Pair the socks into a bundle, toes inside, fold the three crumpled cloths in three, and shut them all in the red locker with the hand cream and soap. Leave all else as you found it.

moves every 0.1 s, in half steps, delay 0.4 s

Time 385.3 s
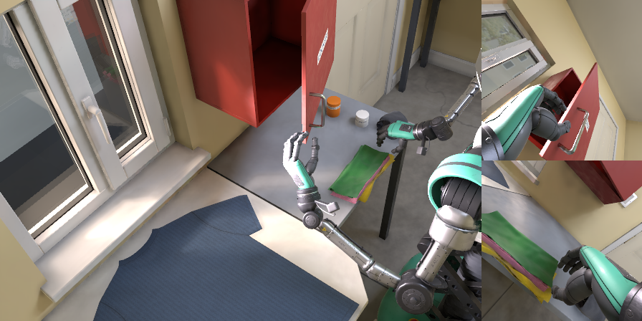C547 R597836564476595520418469549038t515520624i521574625m504573625r488574621l473576609e691775597 L520753499539461584574567497020t515470624i521436625m504434625r488434621l473432609e583817415

L478498516504498529500t499505502i500499501
L483498523504498529500t499500500i500501500r500501500l500501500
L485498532502498531500t500494499i500504499m500502500
L487496536501498533500t500502500i501500500m500499500
L490496541504498531500t500498500i500502500m500501500
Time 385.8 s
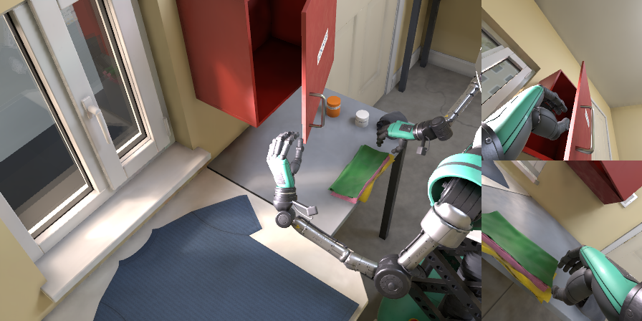C547 R597836564476595520418469549038t515520624i521574625m504573625r488574621l473576609e691775597 L512755501548470582553585500014t516466623i521438625m504435625r488436621l473434609e570813425

L492498541504500529500t500505502i500498501m500502501r500501500l500501500
L494498540503500527500t500499500i499500500m500501500
L496496538501498525500t500502501i500499500m500501500
L498498530502498519500i500499500m500501500
L500498522502498513500
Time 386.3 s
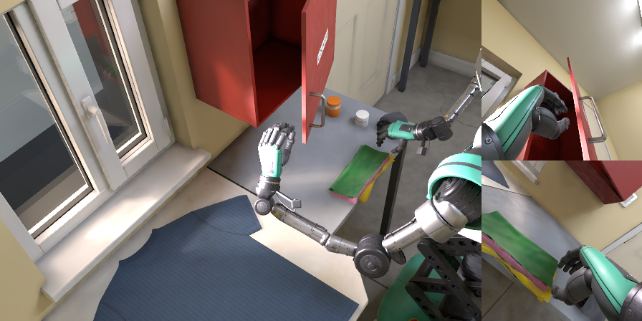C547 R597836564476595520418469549038t515520624i521574625m504573625r488574621l473576609e691775597 L508755509554482582526596504012t515465623i521440625m504436625r488437621l473435609e559805437

L500498512500500508500t500501500
hold
hold
hold
L506500501
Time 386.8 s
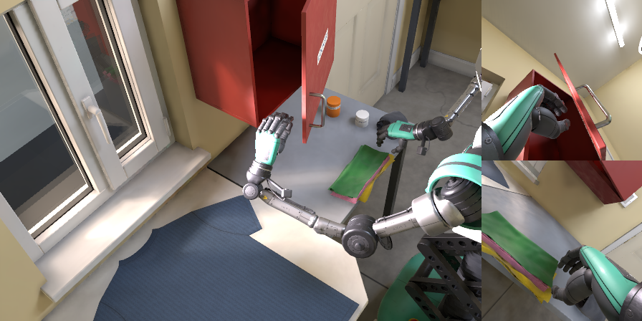C547 R597836564476595520418469549038t515520624i521574625m504573625r488574621l473576609e691775597 L508755519556490582506600507014t515467625i521439625m504438625r488438621l473436609e552798447

L509500506
L514500509
L520500510
L524500511
L527498509
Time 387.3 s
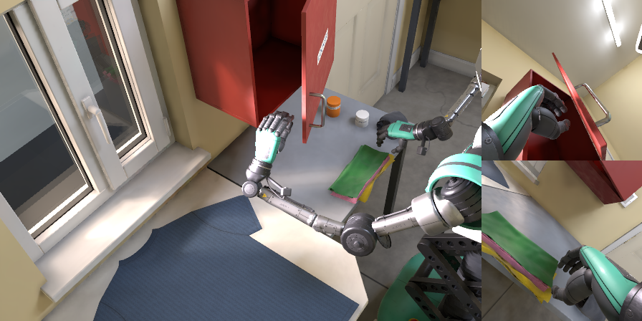C547 R597836564476595520418469549038t515520624i521574625m504573625r488574621l473576609e691775597 L508755519557491582505600507014t515468624i521439625m504438625r488438621l473436609e552797448

L527498509e517522497
L527500509e519522498
L531498506e518520493
L536496505500502500500
L540496502500506500500
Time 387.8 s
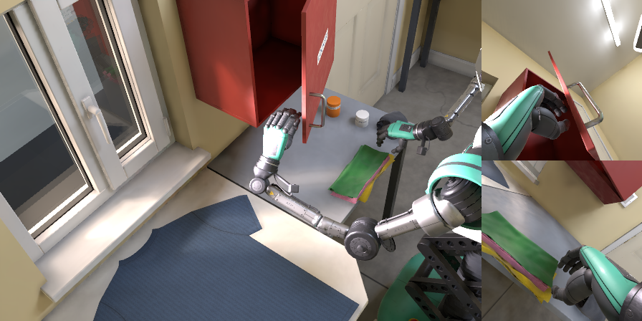C547 R597836564476595520418469549038t515520624i521574625m504573625r488574621l473576609e691775597 L514754522557491582505600507014t515468624i521439625m504439625r488438621l473436609e555801446

L543496499500506500500
L545496499500506500500
L547496501
L548496504
L550496506500502500500
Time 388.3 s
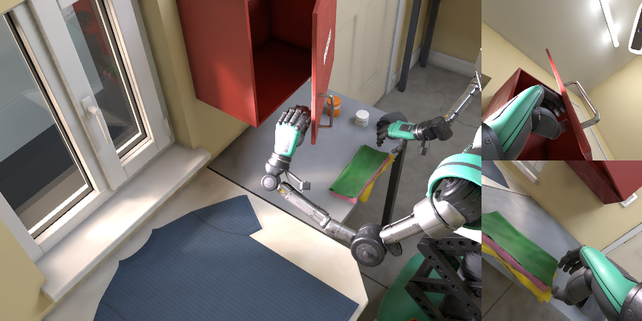C547 R597836564476595520418469549038t515520624i521574625m504573625r488574621l473576609e691775597 L524754523558491581505600507014t515468624i521439625m504439625r488438621l473436609e559806445

L553496511
L554496513
L554496513
L554496515e529520500
L552496517
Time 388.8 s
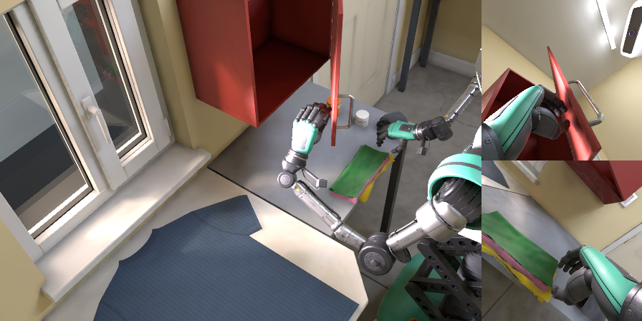C547 R597836564476595520418469549038t515520624i521574625m504573625r488574621l473576609e691775597 L537753524560492579505600507014t515468624i521439625m504439625r488438621l473436609e565811440

L549496520
L547496522500498500500
L546496524
L544496525500496500500
L543496527500494500500
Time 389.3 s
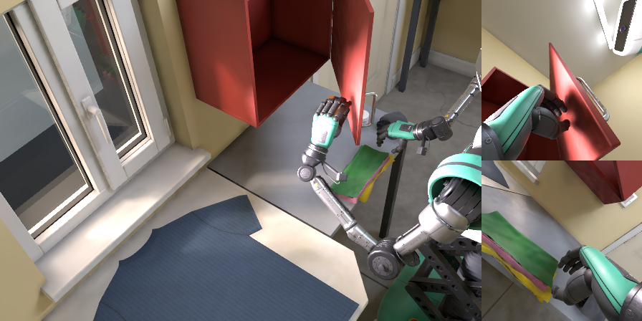C547 R597836564476595520418469549038t515520624i521574625m504573625r488574621l473576609e691775597 L551752528561492579505600507014t515468624i521439625m504439625r488438621l473436609e571816439

L543494527500492500500
L542494527502490500500
L541494529502490500500e524512511
L539494528500492498500e522512513
L539494528500492500500e518510510
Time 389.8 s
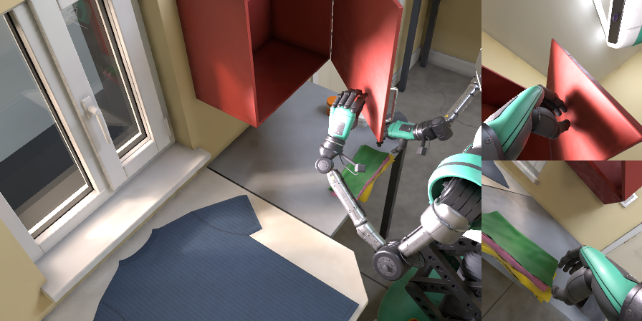C547 R597836564476595520418469549038t515520624i521574625m504573625r488574621l473576609e691775597 L564751535558492581505600507014t515468624i521439625m504439625r488438621l473436609e576819440

L537496528500490500500
L538494526500488500500
L538496526500488500500
L537494528500490500500
L533494527500490500500
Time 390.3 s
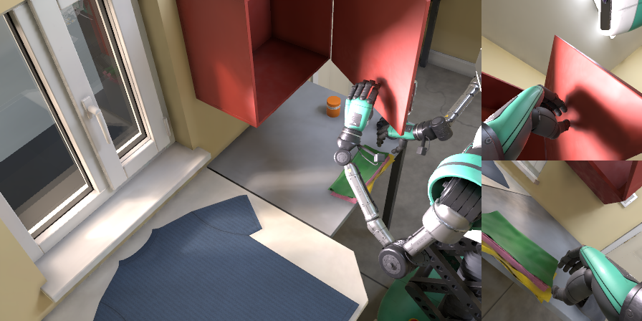C547 R597836564476595520418469549038t515520624i521574625m504573625r488574621l473576609e691775597 L574750543550491586504600508014t515468624i521439625m504439625r488438621l473436609e581821442

L531496527500488500500
L530498524500490500500
L528496522500490500500
L528496522500490500500e501500506
L526498524500492500500e498500508
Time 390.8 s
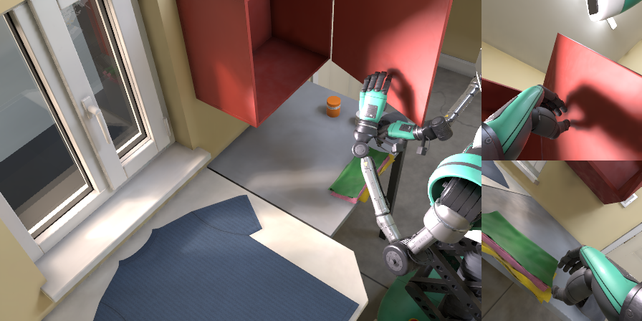C547 R597836564476595520418469549038t515520624i521574625m504573625r488574621l473576609e691775597 L584748550541491591503600508014t515468624i521439625m504439625r488438621l473436609e585823445

L526498524500492500500
L522496521500492500500
L521496517500492500500
L518498512
L511500508500496500500
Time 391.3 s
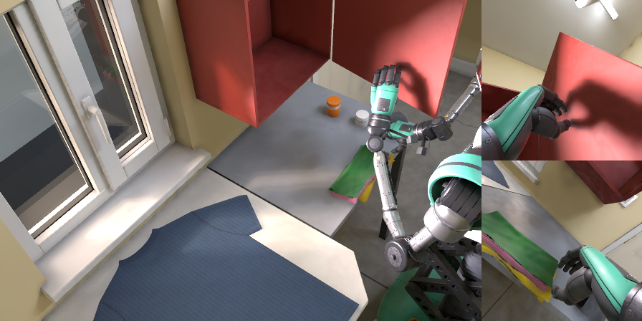C547 R597836564476595520418469549038t515520624i521574625m504573625r488574621l473576609e691775597 L591748557533491594503600508014t515468624i521439625m504439625r488438621l473436609e587824447

L505500505
hold
L500498500
hold
hold
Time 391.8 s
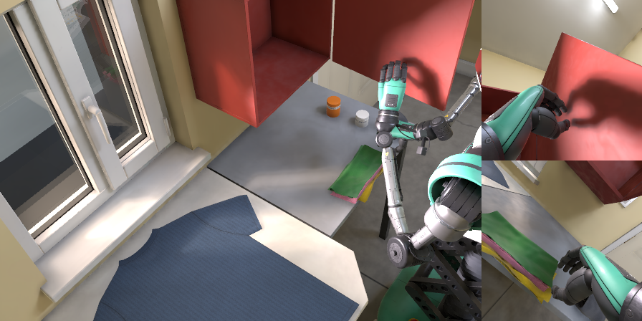C547 R597836564476595520418469549038t515520624i521574625m504573625r488574621l473576609e691775597 L595748561528491596502600508014t515468624i521439625m504439625r488438621l473436609e589824450

L501500506
L503500513500498500500
L506500520
L507500524500498500500
L509500526500496500500
L509498524
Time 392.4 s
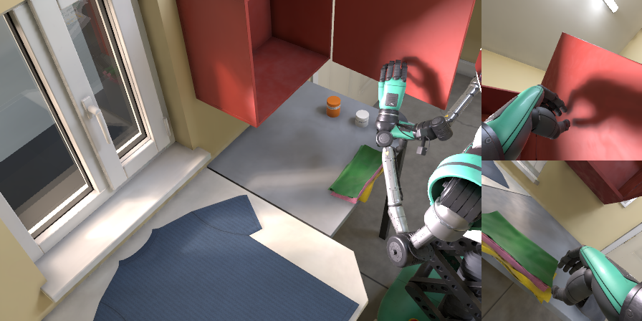C547 R597836564476595520418469549038t515520624i521574625m504573625r488574621l473576609e691775597 L596747562528491596502600508014t515468624i521439625m504439625r488438621l473436609e589824451

L506500520500498500500
L505500515500498500500
L502500509
hold
hold
